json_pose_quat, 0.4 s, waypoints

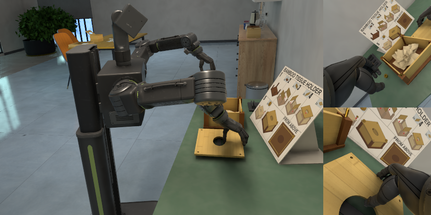R 486 -114 26, 4 -1 -100, 98 -21 4, 63, tips 14 1 105, 17 77 107, 3 76 105, -11 76 102, -23 77 91. L 448 309 205, 0 -1 -100, -92 39 0, 20, tips 12 -23 104, 18 -55 106, 3 -56 106, -11 -56 102, -23 -58 92. Base. Camera 191 -1106 592, 0 93 -37, 100 -3 -6
{"right": {"position": [0.486, -0.114, 0.026], "rotation": [0.016, 0.777, 0.630, 0.015], "gripper": 0.063, "thumb": [0.014, 0.001, 0.105], "index": [0.017, 0.077, 0.107], "middle": [0.003, 0.076, 0.105], "ring": [-0.011, 0.076, 0.102], "little": [-0.023, 0.077, 0.091]}, "left": {"position": [0.448, 0.309, 0.205], "rotation": [0.003, 0.553, -0.833, 0.003], "gripper": 0.020, "thumb": [0.012, -0.023, 0.104], "index": [0.018, -0.055, 0.106], "middle": [0.003, -0.056, 0.106], "ring": [-0.011, -0.056, 0.102], "little": [-0.023, -0.058, 0.092]}, "base": [0.000, 0.000, 0.000]}

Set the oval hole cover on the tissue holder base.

{"right": {"position": [0.486, -0.114, 0.097], "rotation": [0.016, 0.777, 0.629, 0.014], "gripper": 0.048, "thumb": [0.015, 0.044, 0.098], "index": [0.017, 0.061, 0.108], "middle": [0.004, 0.061, 0.103], "ring": [-0.010, 0.068, 0.102]}, "left": {"thumb": [0.012, -0.023, 0.105]}}
